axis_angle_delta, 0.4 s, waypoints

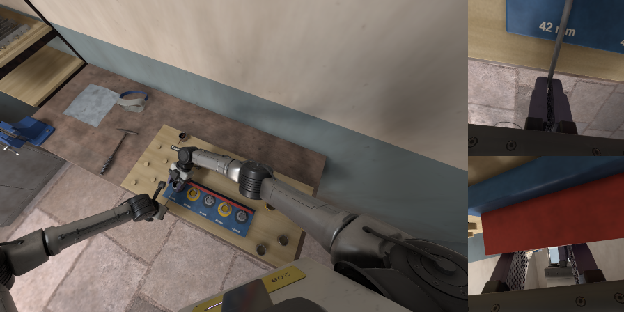R 444 193 73, -43 65 -63, -84 -54 0, 49. L 354 278 62, 0 0 -100, -69 -72 0, 4. Base. Head -19 69. Camera 213 -18 830, 34 -12 -93, -33 -95 0

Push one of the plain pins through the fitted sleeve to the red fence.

right position: -0.1 0.1 0.1; rotation: 0.79 0.45 -0.41 4.3
left position: 0.3 -0.2 0.0; rotation: -0.09 -0.62 0.78 0.1; gripper: 0.0
base: 0.0 0.0 0.0
